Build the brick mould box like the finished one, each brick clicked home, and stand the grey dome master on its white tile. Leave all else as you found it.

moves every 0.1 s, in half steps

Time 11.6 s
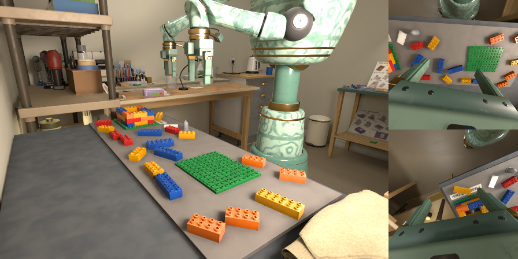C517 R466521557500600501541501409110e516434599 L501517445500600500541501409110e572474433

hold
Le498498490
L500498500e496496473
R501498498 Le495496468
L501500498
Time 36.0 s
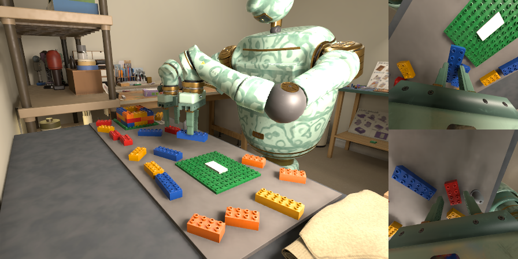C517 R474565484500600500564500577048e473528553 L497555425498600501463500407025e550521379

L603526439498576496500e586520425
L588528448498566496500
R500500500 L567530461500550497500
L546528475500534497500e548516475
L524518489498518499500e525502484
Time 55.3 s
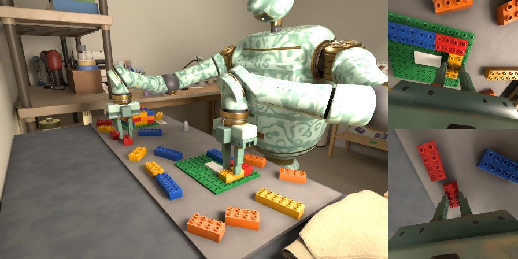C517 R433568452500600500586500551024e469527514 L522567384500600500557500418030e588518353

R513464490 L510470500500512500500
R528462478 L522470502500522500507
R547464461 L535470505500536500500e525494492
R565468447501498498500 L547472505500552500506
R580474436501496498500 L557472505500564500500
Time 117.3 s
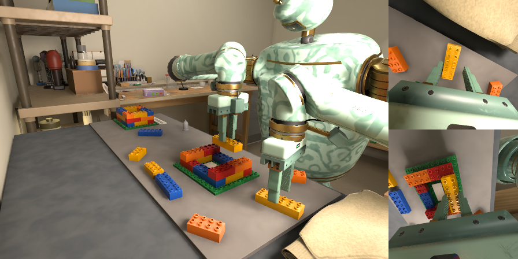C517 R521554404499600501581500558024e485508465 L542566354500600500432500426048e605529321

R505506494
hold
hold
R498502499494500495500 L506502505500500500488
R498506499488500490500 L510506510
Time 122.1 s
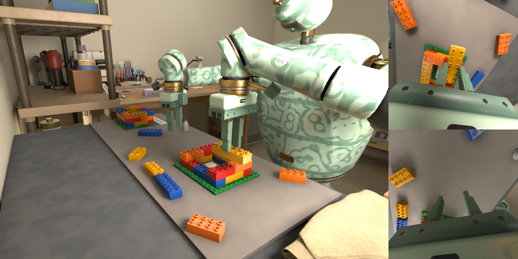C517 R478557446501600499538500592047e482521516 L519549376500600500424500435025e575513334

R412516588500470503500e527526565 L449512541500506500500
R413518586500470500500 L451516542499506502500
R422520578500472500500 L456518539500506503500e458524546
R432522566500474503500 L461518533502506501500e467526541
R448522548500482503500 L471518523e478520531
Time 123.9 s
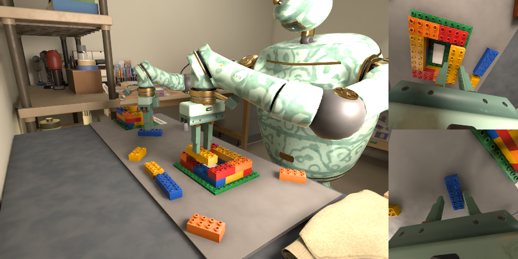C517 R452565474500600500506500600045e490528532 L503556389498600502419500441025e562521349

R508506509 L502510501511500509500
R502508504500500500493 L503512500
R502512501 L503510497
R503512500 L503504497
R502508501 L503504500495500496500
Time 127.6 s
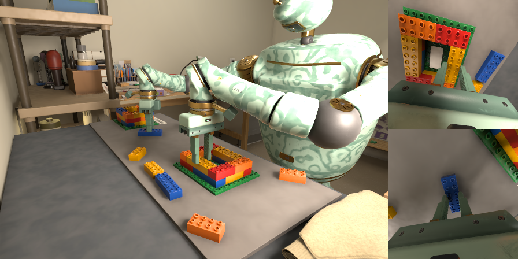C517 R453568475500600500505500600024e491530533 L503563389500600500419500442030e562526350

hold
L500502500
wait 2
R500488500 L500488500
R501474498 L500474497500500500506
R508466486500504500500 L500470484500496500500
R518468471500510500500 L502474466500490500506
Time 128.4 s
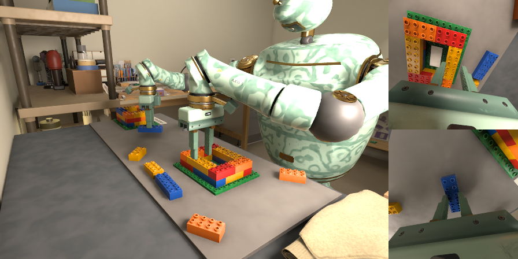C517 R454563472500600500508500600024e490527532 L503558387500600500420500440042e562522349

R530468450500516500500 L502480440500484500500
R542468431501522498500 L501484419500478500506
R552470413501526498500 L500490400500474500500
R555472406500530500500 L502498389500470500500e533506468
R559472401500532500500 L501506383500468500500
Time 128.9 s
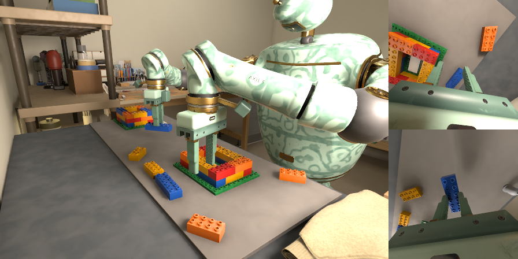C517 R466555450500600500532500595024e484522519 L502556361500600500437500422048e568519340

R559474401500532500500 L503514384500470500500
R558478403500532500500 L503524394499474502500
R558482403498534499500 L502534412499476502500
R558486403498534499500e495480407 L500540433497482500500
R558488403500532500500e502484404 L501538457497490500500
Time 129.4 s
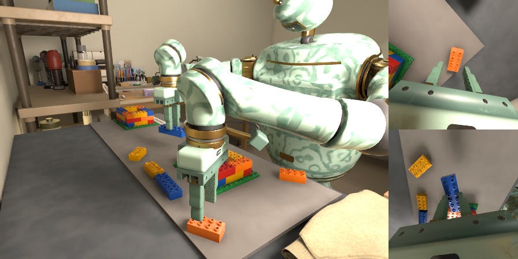C517 R482550423500600501559500580024e479514495 L502564336500600500455500411048e573523337

R558494403500532500500 L501522480499494502500
R558498403498532499500
R553504412497528500500 L500500500
R544512425497524500500
R534522445497520500500
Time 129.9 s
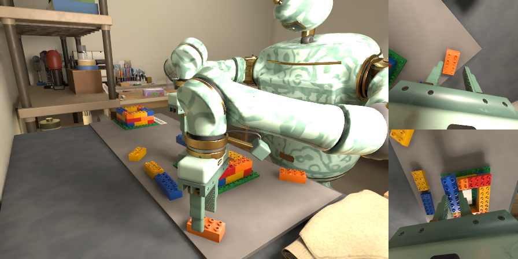C517 R495552399500600500579500562024e483509470 L502566335500600500457500410048e574525337

R522526463500514500500
R511518483
hold
R502498501497500500500
hold
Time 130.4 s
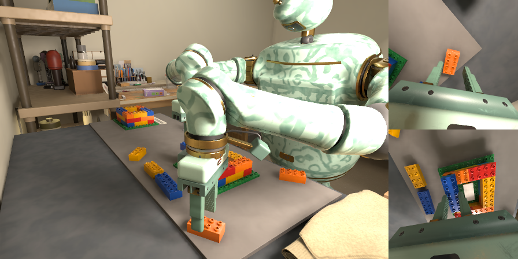C517 R497555395500600500581500558024e485511465 L502566335500600500457500410048e574525337

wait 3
L502498501
R499500502 L500496503
hold
L502498501
R502498501
hold
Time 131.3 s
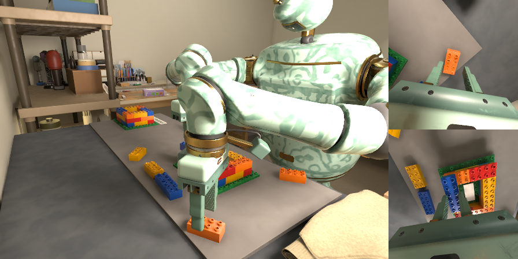C517 R497555395500600500581500558024e485511465 L502566335500600500457500410048e574525337

L503502503500500500489
R502502501 L507504508
R502504501 L508506509
L505508504
R502502501 L502510501500502500493
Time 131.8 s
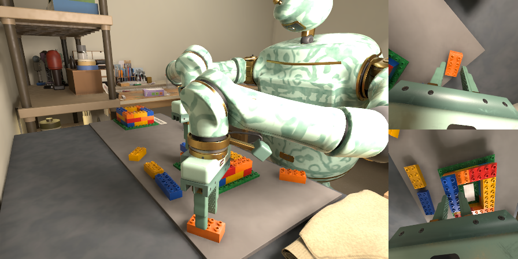C517 R497556395500600500581500558024e485512466 L503567336500600500457500410037e575526336

R502506501 L500514500
R502506501 L502512501
hold
hold
R500512500 L502502501500498500471
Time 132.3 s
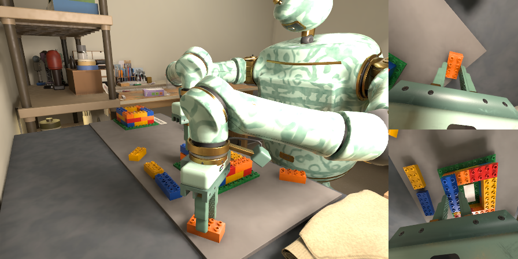C517 R497557395500600500581500558024e485512466 L503569336500600500456500410030e575527336

R500522500
R498526499e500528500
R498532499
R498534499
R498530499500500500500
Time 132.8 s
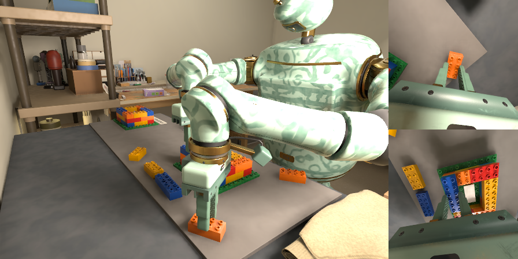C517 R497558395500600499581501558024e485515465 L504569337499600500457500410025e575528336

hold
R498528499
R498516499
R500502500
R502500501
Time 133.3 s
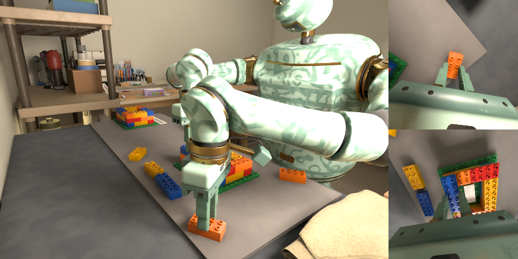C517 R497558395499600499581501558024e485514466 L503569336500600500457500410025e575528336

R502498501500500500510
R501498498500500500505 L500502497
hold
R500498500
hold
hold
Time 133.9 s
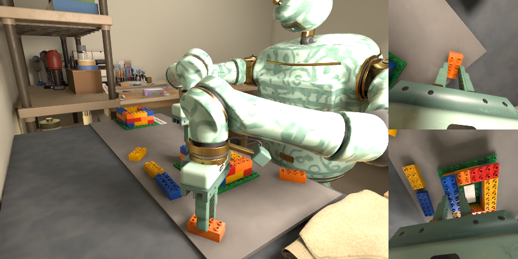C517 R497557395499600499581501558029e485514466 L503569336500600500457500410025e575527336

hold
hold
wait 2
R502486501 L500484500
R499472502500502500506 L502466501500502500500
R488468508500508500500 L504456514500506500500
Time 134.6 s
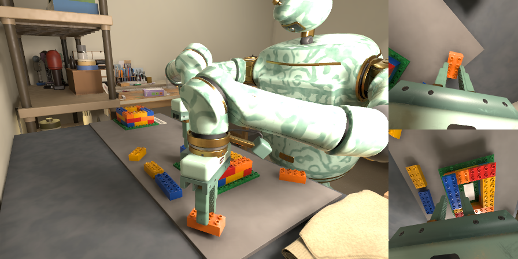C517 R497554396499600499582501557035e485512466 L503565337499600500456500410025e575525336

R472472516500514500510 L506454528500508500500
R449476526501526498500 L507456549501514498500
R428482535501536498507 L510458567501522498500
R414490544500544500500 L513462580500526500500
R404496549500548500500 L514466588500528500500
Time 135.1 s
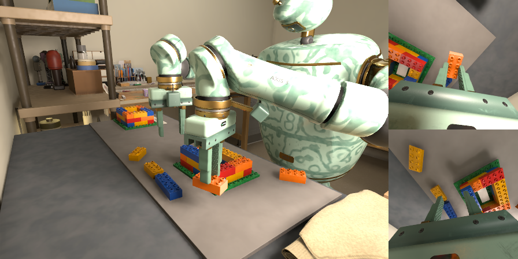C517 R478549405500600499596500528048e482506475 L506553353499600500440499420025e574519335

R400508551500552500500 L515474594501532498500
R402522549502552501500 L515484594501532498500e481494518
R411538544502546501500 L514492585501528498500e481502518
R423552538502538501500 L512496574501524498500e481502518
R443560529500528500500 L509500553500516500500e486502514
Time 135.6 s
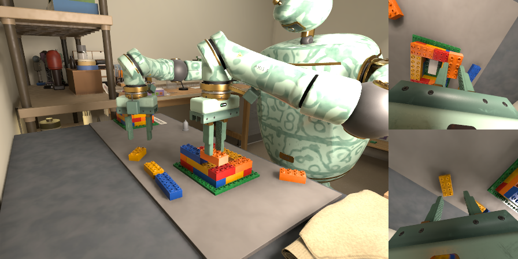C517 R454558417501600500599499486048e480510484 L510550376500600500421500438025e570516339

R464558520499520502500 L507502536500510500500
R482536509 L505502519502506501500
R496512502
hold
hold
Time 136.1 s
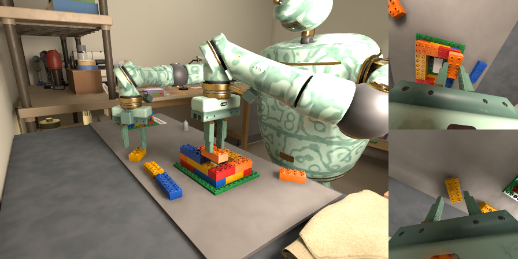C517 R451565419500600500598500480048e480514485 L510551379499600500419500441025e569517340

hold
hold
R506502505500500500488 L499512502500502500500
R511504509500498500500 L497526503
R509506508 L499526504500502500500
R503508503 L499520504
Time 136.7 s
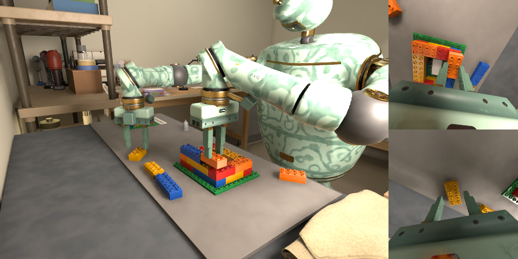C517 R452566420500600500598500480048e480515487 L510555379500600500418500442025e568521341

R502512501 L500514503
R503514500500500500493 L500508500
L500504500
R500502500
hold
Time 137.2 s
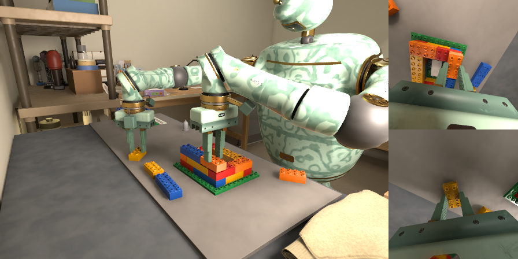C517 R452569420500600500598500480029e480516487 L510557380500600500418500442025e568522341

hold
R500500500500500500471 L500508500
L500516500
L498520499
L498524499
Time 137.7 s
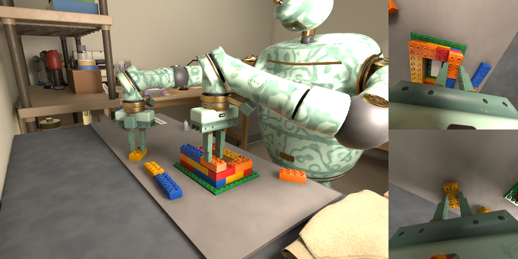C517 R452568420500600500598500480024e480517487 L510557380499600500418500442025e569523341

L498528499
hold
L500514500
L500504500
L500500500
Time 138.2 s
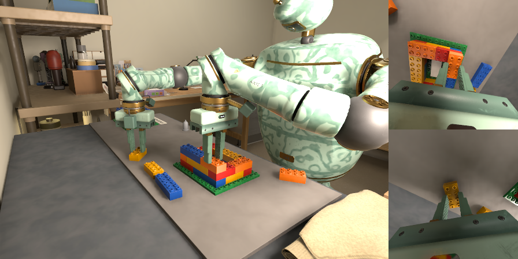C517 R452569420500600500598500481024e480517487 L510558380499600500418500442025e569523341

L499500502500500500510
L499500502500500500505
L502500501
hold
L502498501500500500497
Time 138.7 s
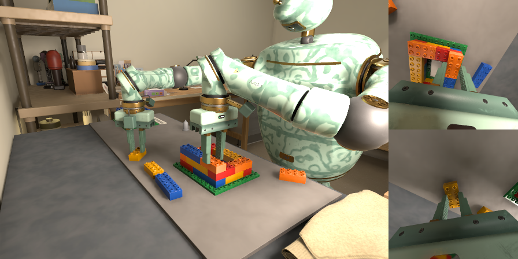C517 R452569420500600500598500480024e480516487 L510558380499600500418500442029e569523341

hold
hold
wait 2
R502470501 L500486500
R503440500 L503472497500500500507
R516426493500504500500 L513470487
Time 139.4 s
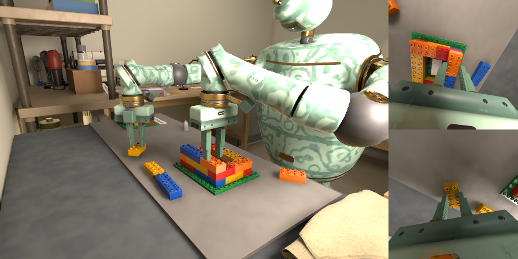C517 R452562420500600500598500480024e479513487 L510555379499600500418500442035e568520341

R532428485500510500500 L524476473500502500507e519488479
R553434473500516500500 L538480453500504500500e538494466
R573440464501522498500 L550482435500506500506
R589450456501526498500 L562484419500506500500e573480444
R600462449501530498500 L571488411501506498500
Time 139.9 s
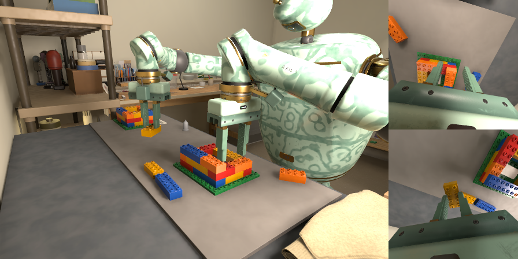C517 R468545412500600500593500464024e481500482 L521550365499600500416499445048e582516329

R604474447501532498500 L572490407500508497500
R604484447500530500500 L571490408498508499500
R603494449498530499500e521478448 L566492417498506499500e587490468
R603502449498532499500e524482445 L558494428500504500500
R603508449498532499500e530482437 L541494446500504500500
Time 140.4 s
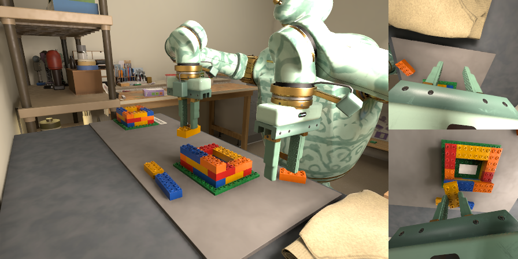C517 R496542397499600500578500438024e487491468 L539548341499600500413500451048e605515319

R600512449500530500500 L529496464
R590518454501528498500 L514498483
R580522461498524499500
R559528471498518499500
R539528480498512499500
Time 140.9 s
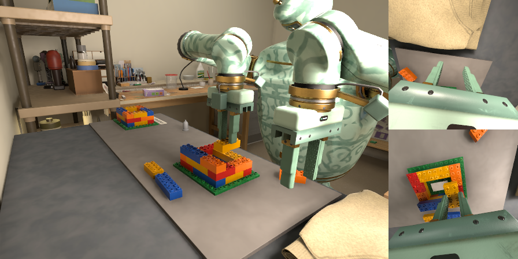C517 R519548385500600501561501421024e496488452 L542547336500600500413500451048e610515318

R519516489498506499500 L502498501
R506504499
hold
hold
R498512499
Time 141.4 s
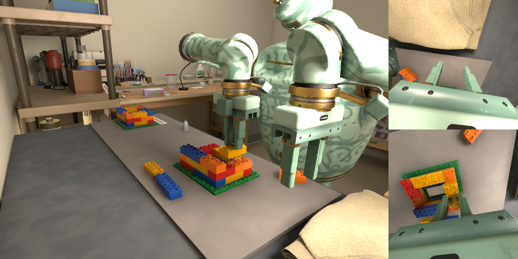C517 R522550384500600500559500419024e496490451 L543547336500600500413500451048e610514318

R497526497500498500500
R497526497
R498520499
R500514500
R500508500
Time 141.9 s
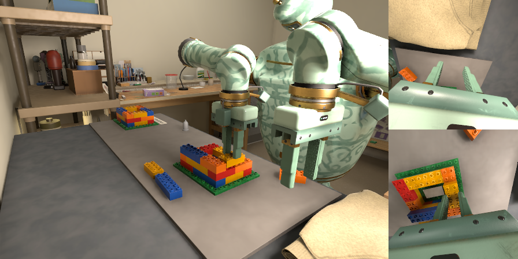C517 R521556383500600500559500419024e496494450 L543547336500600500413500451048e610514318

hold
R502500501
hold
hold
R500508500
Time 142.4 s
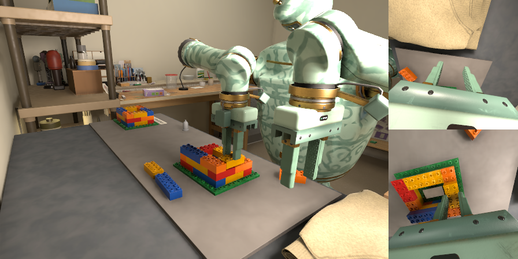C517 R521557383500600500559500419024e496494450 L543547336500600500413500451048e610514318

R500514500
R500520500
R500524500
R498524499
hold
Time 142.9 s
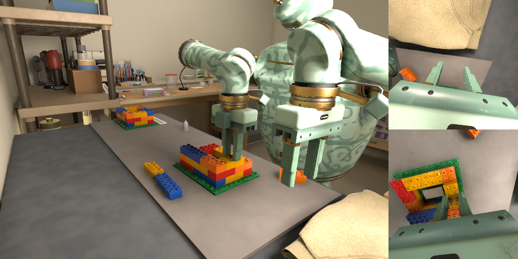C517 R521558383500600500559500419024e496495450 L543547336500600500413500451048e610515318

R500512500
R502502501
R502500501
R502498501500500500510
R502498501500500500505
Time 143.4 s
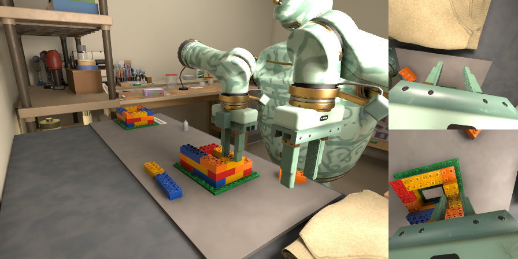C517 R521557383500600500559500419032e496494450 L543547336500600500413500451048e610515318

hold
hold
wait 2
R500488500
R503476500500498500506
R507474501500488500500
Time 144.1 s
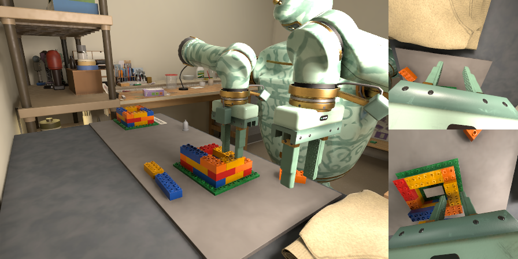C517 R521554383500600500561500420035e496493450 L543547336500600500413500451048e610514318

R516476503500476500507
R527478501500460500500
R536482500500446500506
R544486502500434500500
R549488503500426500500e508520483
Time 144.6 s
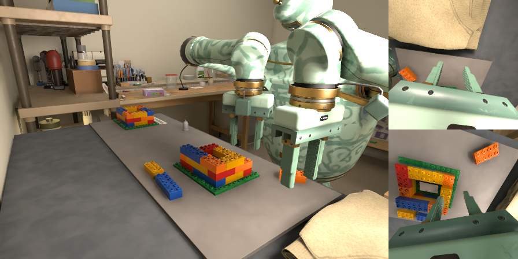C517 R530549383500600500591500459048e498493448 L543547336500600500413500451048e610514318

R552492503500424500500e511524480
R553496501500422500500e514528476
R553500501500422500500
R550506502498424499500
R550512502498422499500
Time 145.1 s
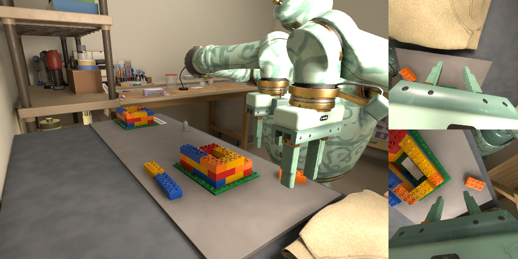C517 R544549383500600500595500532048e501500441 L543547336500600500413500451048e610515318

R549518503499422502500
R552526503499422502500e523550475
R552532503500424500500e524560476
R546538503500430500500
R540542501498440499500
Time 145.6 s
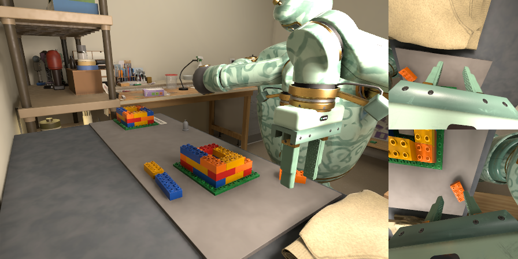C517 R558558383500600500550500586048e508514435 L543547336500600500413500451048e610515318

R530542501498456499500
R519538502500472500500
R509522502500486500500
hold
hold
R500500500500500500500
